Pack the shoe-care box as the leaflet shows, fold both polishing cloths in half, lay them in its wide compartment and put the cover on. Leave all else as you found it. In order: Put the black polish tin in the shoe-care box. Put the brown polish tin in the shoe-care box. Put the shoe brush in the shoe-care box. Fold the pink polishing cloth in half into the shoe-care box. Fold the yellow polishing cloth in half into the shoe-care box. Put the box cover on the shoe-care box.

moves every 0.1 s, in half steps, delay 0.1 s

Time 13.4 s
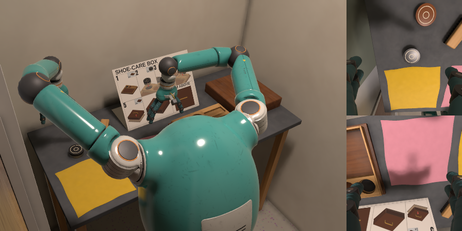C540 R502733536499600500411499454126t500425646i512574647m488574647e573677562 L395735529500600499589500546126t500575645i512426647m488426647e407652460

hold
B500498497
B500494490
B499487481
B498481471
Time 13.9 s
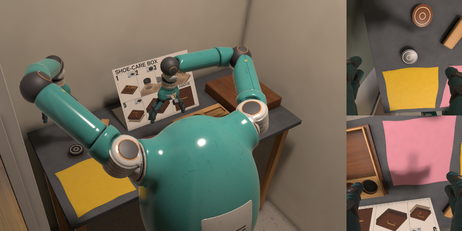C540 R507733538499600500410500457126t500425646i512574647m488574647e579677562 L399735534500600500590500544126t500575645i512426647m488426647e410652464

B497476463
B497472457
B497469452
B496467449
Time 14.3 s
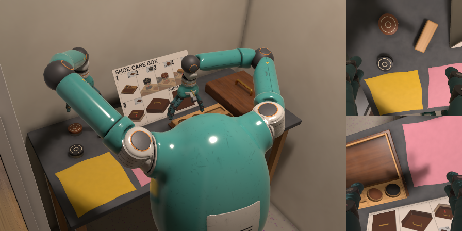C540 R531733544499600501405499469126t500425646i512574647m488574647e605677559 L424735554500600499595500532126t500575645i512426647m488426647e425652484

B496466447
B496466448
B496468451
B497471456
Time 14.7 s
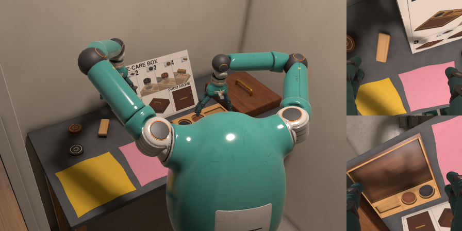C540 R561733547499600501401499484126t500425646i512574647m488574647e636677550 L457735574499600499599501516126t500575645i512426647m488426647e446652505

B497476462
B498481469
B499486478
B499492487
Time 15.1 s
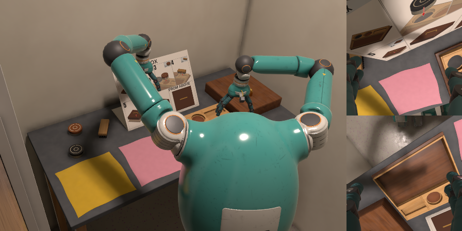C540 R580733547499600501400499494126t500425646i512574647m488574647e654677542 L479735584499600500600501506126t500575645i512426647m488426647e461652516

hold
hold
hold
hold
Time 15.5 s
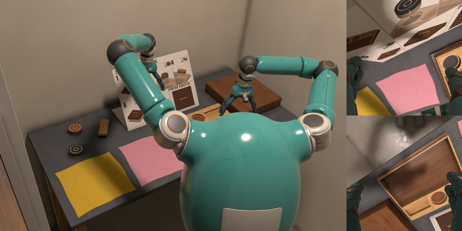C540 R580733546499600501400499495126t500425646i512574647m488574647e656677541 L479735584500600500600500506126t500575645i512426647m488426647e462652516

hold
hold
hold
R516500501t500502500i500498500m500498500 L483506485500486500500t500497500i500503500m500503500e481504487
